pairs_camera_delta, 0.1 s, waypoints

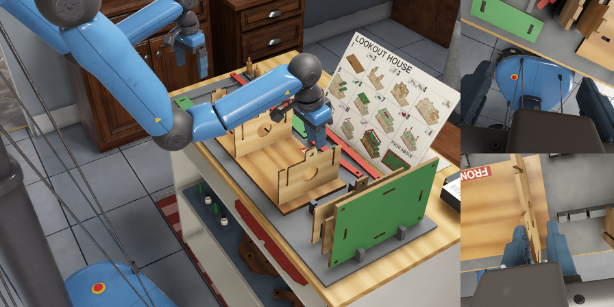R 217 -35 1328, 23 67 70, 49 54 -68, 22. L -119 -265 1634, 5 76 65, 70 44 -57, 94. Base. Camera 1063, -5 -76 -65

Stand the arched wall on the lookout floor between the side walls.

R: position x=+37 y=+27 z=-29 rotation rx=+0.1 ry=-0.3 rz=+0.3 grip=+4 | L: position x=+1 y=+0 z=+0 | base forward=+0 left=+0 turn_left=+0.0
